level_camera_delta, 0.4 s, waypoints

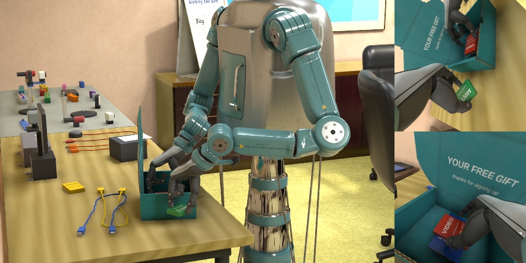R -110 586 1763, 2 91 -42, -100 0 -5, 42, tips 15 7 124, 15 85 125, 6 43 72. L -57 571 1576, -18 96 -23, 79 0 -61, 26, tips 14 -18 125, 15 -73 125, 6 -45 65. Base. Camera 1416, 0 23 97, 100 2 0

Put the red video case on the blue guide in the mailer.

R504446533501499500503t500498500i500503500m500500502 L500500500500500500485t500494500i500506499m500500500 B500500500
